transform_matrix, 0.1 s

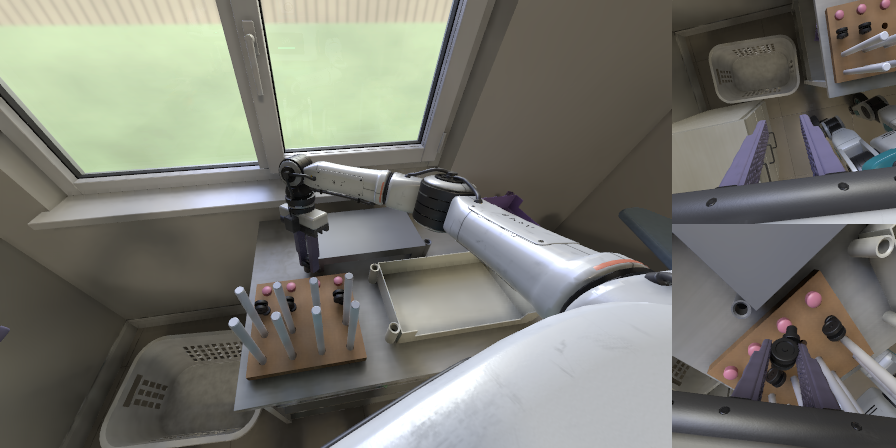R 508 -124 870, -26 7 -96, -89 -40 21, 34. L 381 279 1134, 8 -3 -100, -34 -94 0, 44. Base. Head -25 44. Camera 144 -35 1375, 65 -31 -69, -42 -91 0
right matrix: 0.372 -0.891 -0.261 0.508 -0.913 -0.402 0.071 -0.124 -0.168 0.212 -0.963 0.870; gripper: 0.034
left matrix: 0.937 -0.340 0.080 0.381 -0.339 -0.940 -0.028 0.279 0.085 -0.001 -0.996 1.134; gripper: 0.044
base: 0.000 0.000 0.000
head: -0.438 0.767

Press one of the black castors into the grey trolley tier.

right matrix: 0.109 -0.981 -0.160 0.536 -0.992 -0.118 0.046 -0.132 -0.064 0.154 -0.986 0.875; gripper: 0.024
left matrix: 0.938 -0.339 0.079 0.381 -0.337 -0.941 -0.028 0.279 0.084 -0.001 -0.996 1.134
